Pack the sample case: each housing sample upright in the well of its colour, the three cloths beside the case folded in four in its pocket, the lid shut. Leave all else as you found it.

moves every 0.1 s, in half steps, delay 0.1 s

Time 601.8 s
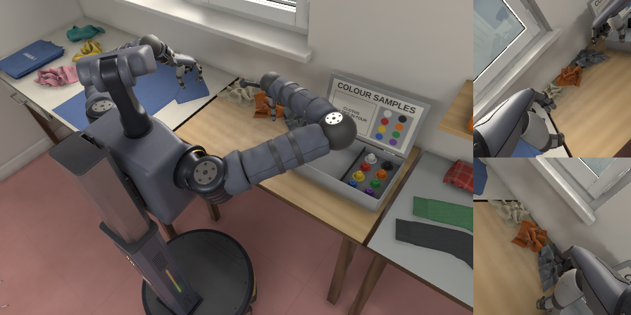C548 R519707490500600500534500594048t515503625i516589626m506544574r490540566l479539560e549647398 L439686517499600500420500440049t515485625i524421626m506421626r490460566l478461560e346668521

R465522561501492499500t500510500i500490500 L479502524500508500500
R465522561500492500500t499500500i500498500 L479502524499508499500
R467522563500492500500t500505500i500494500m500500498r500500498l500500499 L479502524499508499500
R467522563503492500500t500505500i500494500m500500499r500499500l501500500e472512562 L480502523500508500500
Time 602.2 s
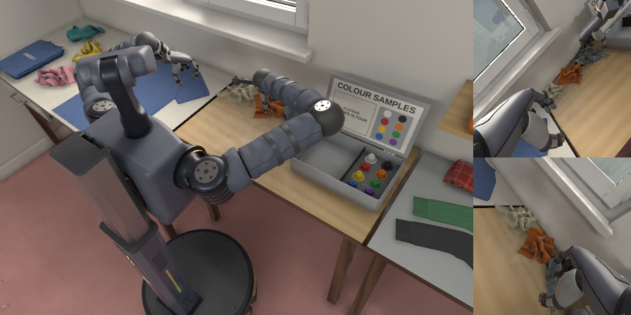C548 R513711502500600499529501596037t515511625i516582626m506544575r490540566l479539560e545649409 L435686521500600500417500444049t515485625i524421626m506421626r490460566l478461560e341668518

R467522563503492500500t500509500i499489500r500500501l501500500e471512558 L480502523501508499500
R465522561500492500500t500510500i500488500m500500501r500500501l500500501e468516558 L480500523500508500500
R464522563500492500500t500510500i500492500e464518560 L480500526500508500500
R465522567501492501500t500509500i500493500e460520561 L480500526500508500500
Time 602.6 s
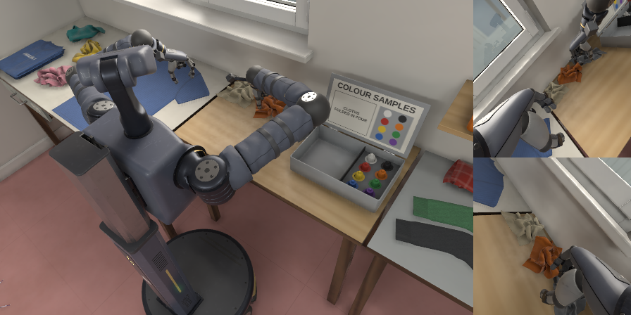C548 R505716515500600499523500597025t515518625i515573626m506543574r490540566l479539560e539652422 L431686526500600500414500449049t515485625i524421626m506421626r490460566l478461560e335668514

R462522572503492500500t500502499i500495499l500500499 L479502524500508500500
R461518577501492499500t501506498i501490498m500500498r500500498l500500498 L480502523500508500500
R458518580501492499500t500501499i500498499m500500501r500500499l501500500 L480502523500508500500
R460520581500492500500t500505499i500496499m500500499l500500499 L479502524500508500500
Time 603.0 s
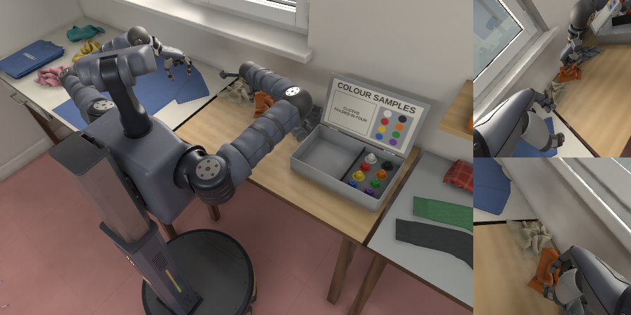C548 R496721533500600500517500599011t516527624i516563625m506543573r490540565l478539559e525658439 L426687532500600500411500455049t515485625i524421626m506421626r490460566l478461560e330667511

R464522574501492501500t500508499i500494499m500500497r500500497l500500498 L480502526500508500500
R469522565503492500500t501509498i501492498l501500497e437546544 L482502524500508500500e493498493
R478528548501492499500t499497501i499505501m500500502r500500502l500500501e448556533 L482500521500508500500
R485534533501492499500t499494502m500500502r500500502l500500502e461554520 L480500523501508499500t500499500m500501500
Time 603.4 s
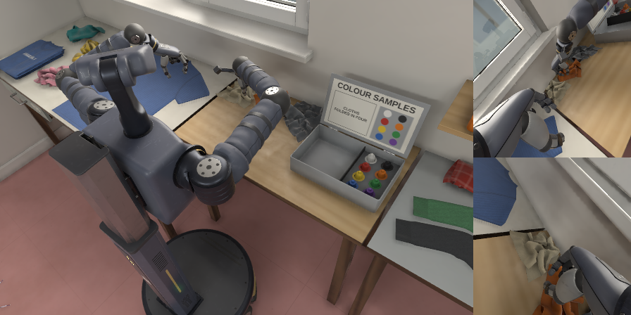C548 R489726548500600500511500599001t516535622i516557623m506543571r490540563l479539557e512668449 L422687537500600500408500461049t515485625i524421626m506421626r490460566l478461560e328667509

R493540518m500500502r500500502e475546512 L482500521501508499500
R497544506m500500501r500500501l500500501e487542502 L486502517500506500500
R501538499e496534499 L489502511
R501526499 L493500507500502500500
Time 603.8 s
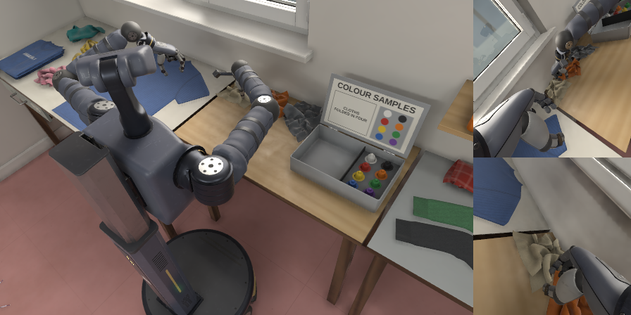C548 R487735551500600500508500600012t515528624i515566625m506543574r490540566l478539559e508677450 L419687542500600500406500465048t515485625i524421626m506422626r490460566l478461560e326666507

hold
R500504500
R500500500
hold
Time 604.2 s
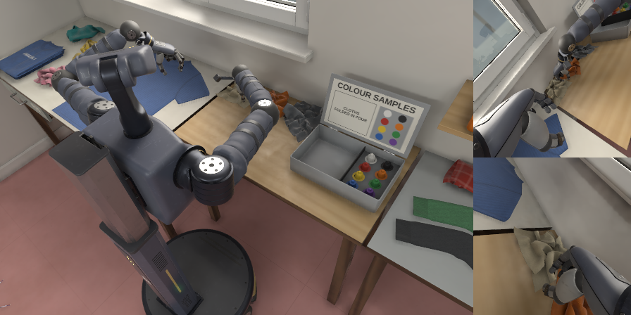C548 R487737551500600500508500600012t515527625i515566625m506543574r490540566l478539559e508678450 L418687542500600500406500466048t515485625i524421626m506422626r490460566l478461560e326666507

R500502500
R501514499
R500526497
R499532499
R500532500
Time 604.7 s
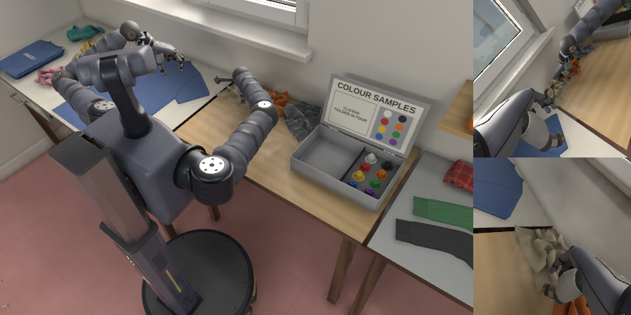C548 R487740551500600500508500600012t515527625i515566625m506543574r490540566l478539559e508680450 L418687542500600500406500466048t515485625i524421626m506422626r490460566l478461560e326666507

R500530500
R501522499
R500516500
R501512499
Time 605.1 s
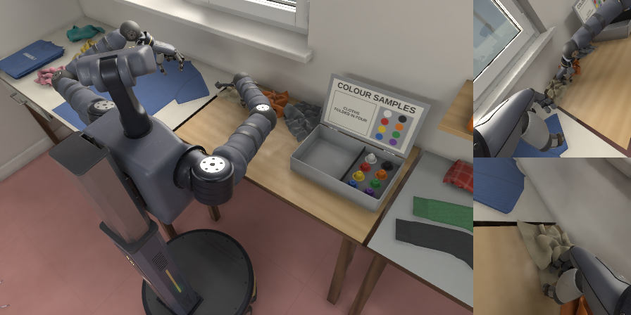C548 R487746551500600500508500600012t515527625i515566625m506543574r490540566l478539559e506683450 L418687542500600500406500466048t515485625i524421626m506422626r490460566l478461560e326666507

R500506500
R500508500
hold
Rt501500500
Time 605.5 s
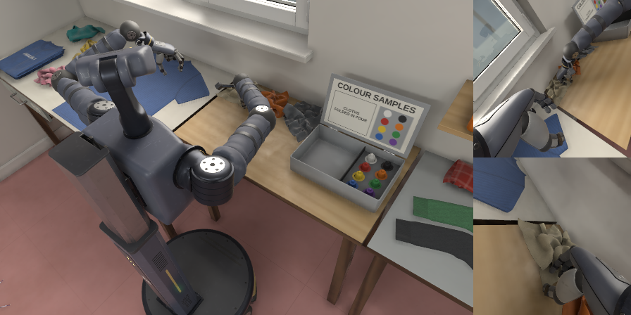C548 R487747551500600500508500600012t514527624i515566625m506543574r490540566l478539559e505684450 L418687542500600500406500466048t515485625i524421626m506422626r490460566l478461560e326666507

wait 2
Rt501504500i500498500
Rt501511498i501491498m500500498r500501498l501500499
Rt502517495i502485495m500500497r500500497l501500497
Rt502517495i502486495m500500497
Rm500500497r500500497
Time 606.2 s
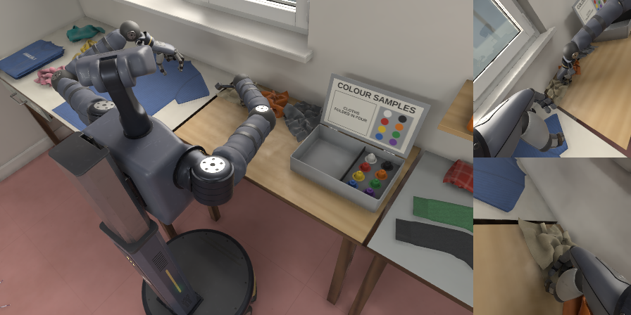C548 R487747551500600500508500600000t515539622i517555622m506543572r490540564l479539558e505684450 L418687542500600500406500466048t515485625i524421626m506422626r490460566l478461560e326666507

Rt501506498i501495499m500500497r500500497l501500498
Rt502514495i502488495m500500497l501500498
Rt502515495i503486495m500500497r500500497l500500498
Rt502518493i503483493m500500497l500500498
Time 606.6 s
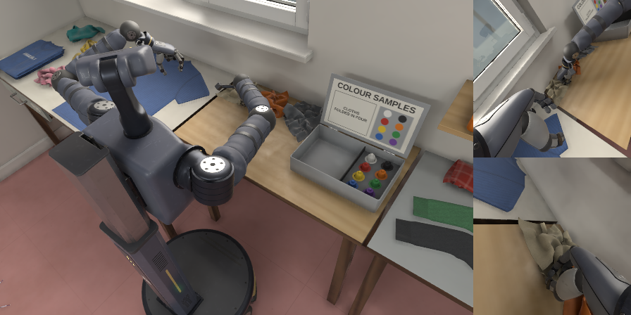C548 R487747551500600500508500600000t516540622i517555622m507544568r490540561l480539555e505684450 L418687542500600500406500466048t515485625i524421626m506422626r490460566l478461560e326666507

Rt502517493m500500497r500501497l500500498
Rt502520491i503480491m500500497l500501498
hold
R501504499t503521491m500501498r499501498l500501499
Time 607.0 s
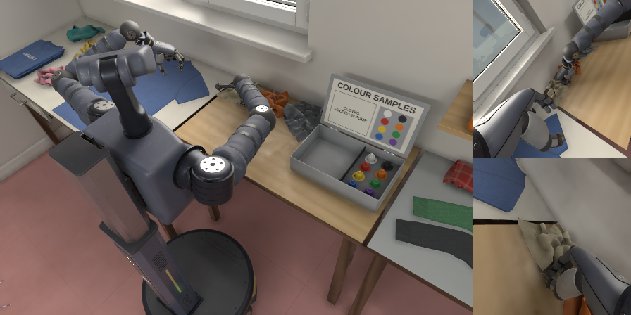C548 R487747551500600500508499600000t515541622i516554623m507544564r490541557l479540552e505684450 L418687542500600500406500466048t515485625i524421626m506422626r490460566l478461560e326666507

Ri504480490l500501499
Rt503522490i504479490r499501499
Rm500501499r500502499l500501499
hold
R501502499
R501498499
R501494499i504478489
R500486497
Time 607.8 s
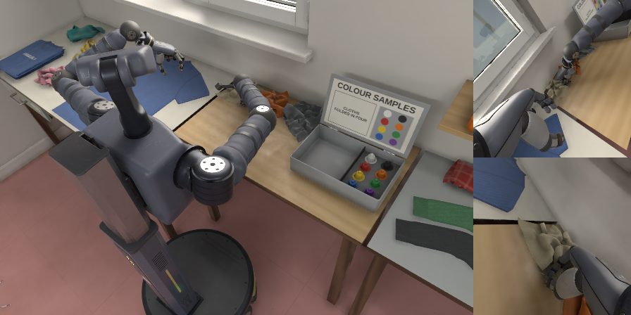C548 R487747551500600500508500600000t516541622i517554624m507545563r490543556l478542551e506684450 L418687542500600500406500466048t515485625i524421626m506422626r490460566l478461560e326666507

R501480493t503523490
R501478490
R504480487
R504478484
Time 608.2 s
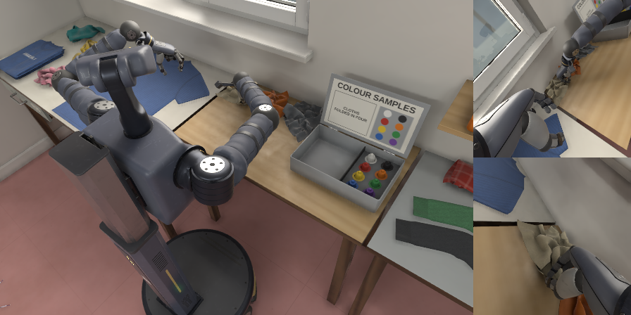C548 R487744550500600500508500600000t515541623i516554624m507545563r490543556l478542551e508682449 L418687542500600500406500466048t515485625i524421626m506422626r490460566l478461560e326666507

R505480480e528480488
R503482477
R503486480
hold
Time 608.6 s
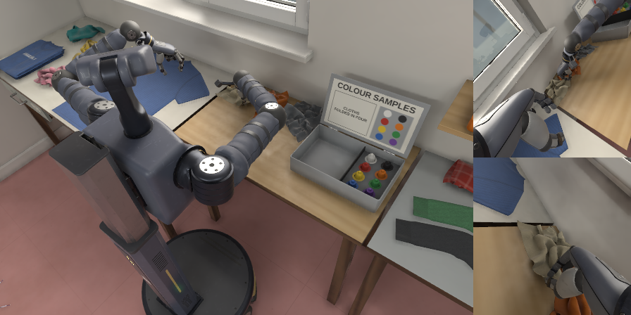C548 R488740546500600500508499600000t515541623i516555624m507545563r490543556l478542551e514679446 L418687542500600500406500466048t515485625i524421626m506422626r490460566l478461560e326666507

hold
hold
R497500494499498501500
R493500487
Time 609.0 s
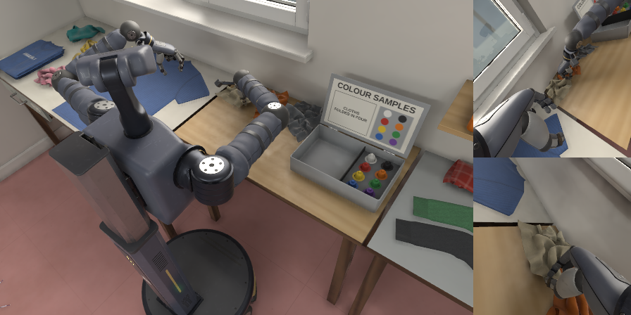C548 R488739545500600500508500600000t515541623i516555624m507545563r490543556l478542551e516678446 L418687542500600500406500466048t515485625i524421626m506422626r490460566l478461560e326666507

R488500475500498500500
R484500465
R481500456500496500500
R480500452
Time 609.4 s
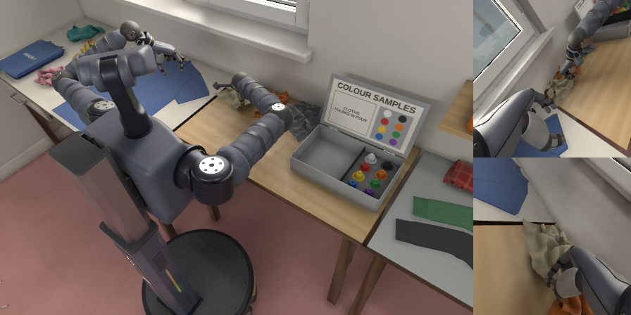C548 R486739540500600500506500600000t515541623i516555624m507545563r490543556l478542551e519678443 L418687542500600500406500466048t515485625i524421626m506422626r490460566l478461560e326666507

R481500448500496500500
R483500449500496500500
R487500448499496501500e527492479
R488500449499496501500
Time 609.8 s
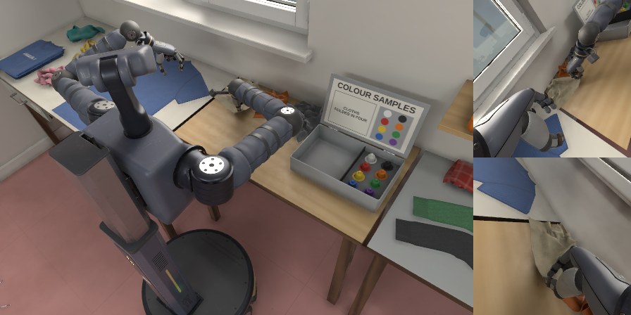C548 R482739529500600501504499600000t515541623i516555624m507545563r490543556l478542551e526678438 L418687542500600500406500466048t515485625i524421626m506422626r490460566l478461560e326666507

R493500451500496500500
R495500451499496499500
R500500449499494499500
R500500449499494501500
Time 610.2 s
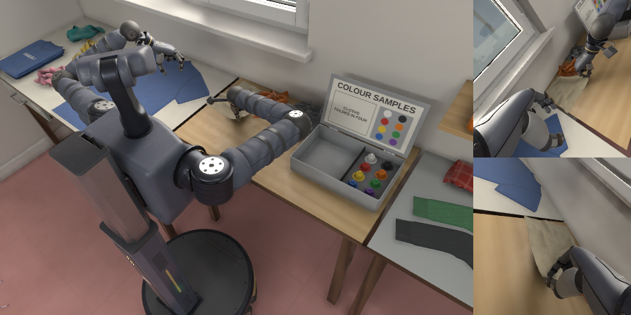C548 R480739519500600500501500600000t515541623i516555624m507545563r490543556l478542551e531677432 L418687542500600500406500466048t515485625i524421626m506422626r490460566l478461560e326666507

R501500448499496501500
R502500449500496500500
R505500446500496500500
R508500446500496500500e527494462
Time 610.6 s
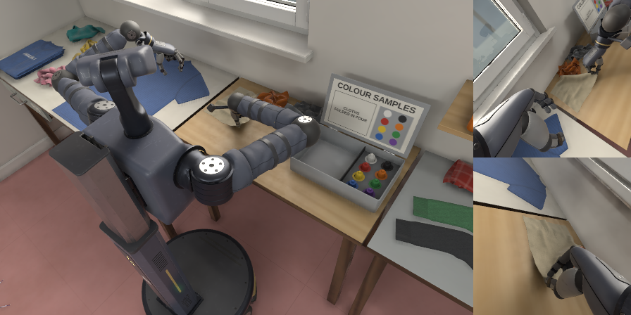C548 R480739508500600500497500600000t515541623i516555624m507545563r490543556l478542551e537678425 L418687542500600500406500466048t515485625i524421626m506422626r490460566l478461560e326666507

R508500446499496501500e525490463
R509500448499494501500 L500500500
R512500450
R512500459499496499500
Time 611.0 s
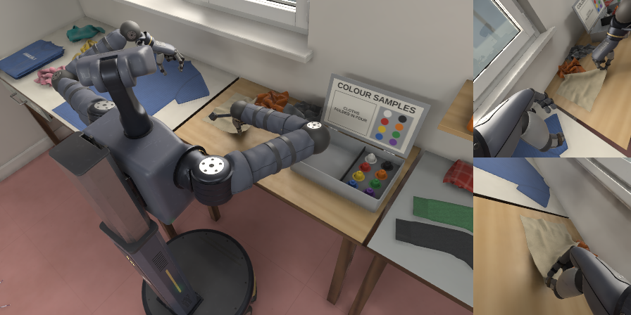C548 R482739496500600500494500600000t515541623i516555624m507545563r490543556l478542551e543677417 L418688542500600500406500466048t515485625i524421626m506422626r490460566l478461560e326666507

R510500470
R507500482
hold
hold
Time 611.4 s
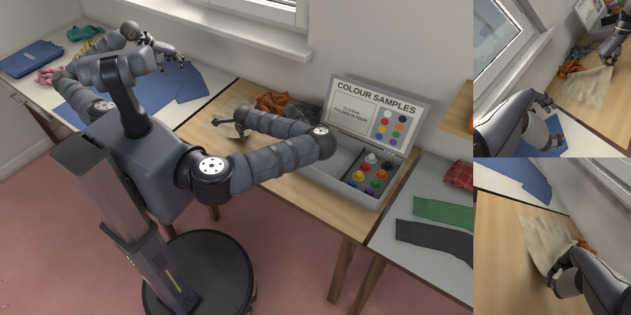C548 R484739490500600500492500600000t515541623i516555624m507545563r490543556l478542551e546677411 L418687542500600500406500466048t515485625i524421626m506422626r490460566l478461560e326666507

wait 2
Lt500501500i499499500
Lt500507501i498492501m499510495
Lt500516501i495482501m499526480
Lt500523499i495479499m500532461
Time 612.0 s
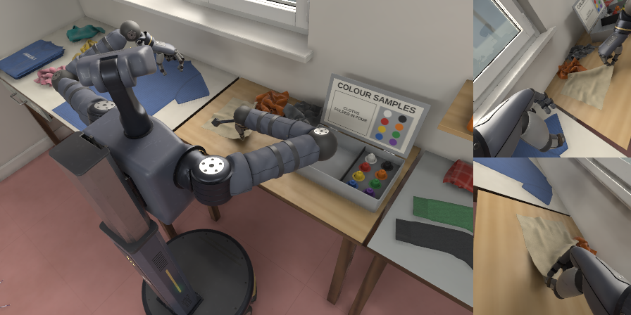C548 R484739489500600500492500600000t515541623i516555624m507545563r490543556l478542551e546677411 L418687542500600500406500466051t515488625i523417627m505428623r490460566l478461560e326666507

Lt500521497i494482496m501523457
Li495491497m501509470
Li497494498m501501488
Lm500500496
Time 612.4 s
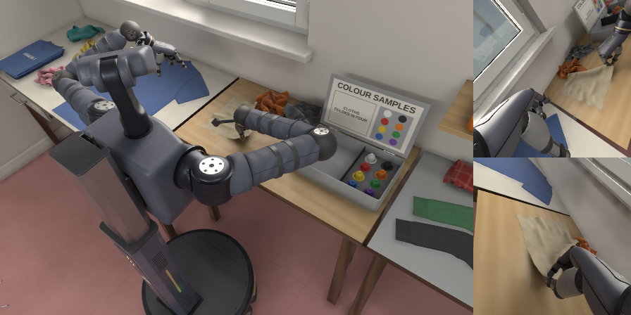C548 R484739489500600500492500600000t515541623i516555624m507545563r490543556l478542551e546677411 L418687542500600500406500466069t515511623i516398625m506456577r490460566l478461560e326666507

Lm500500498
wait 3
L503504497t500499501i500501500
L506508494500502500500t500496501i500504501
L510516490t500496502
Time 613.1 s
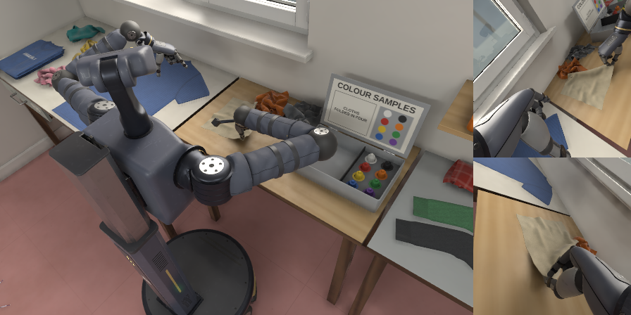C548 R484739489500600500492500600000t515541623i516555624m507545563r490543556l478542551e546677411 L418688542500600500406500466071t515512623i515397625m506456574r490460566l478461560e326666507

L515524487500504500500t500492501i500503500
L518530484500506500500t500494502
L521534481500506500500t500491502i500502501m500500497r500500498l501500498
L521536481500504500500t500496500i500498499m500501500r500501500l501500500
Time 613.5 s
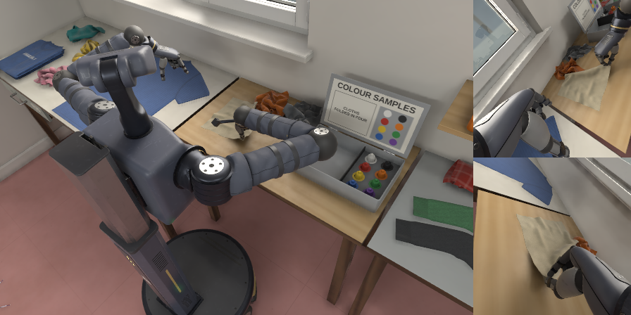C548 R484739489500600500492500600000t515541623i516555624m507545563r490543556l478542551e546677411 L421692540500600500405500469059t515505625i515405627m506456574r490460566l478461560e326667507

L521536481500506500500t500494499i500501498m500500501r500500501
L521536481500506500500t500494499i500506499r500500501l500500501
L521536481500506500500t500501500i499500500
L520536480500504500500t500494500i500507500m500500498r500500498l500500498
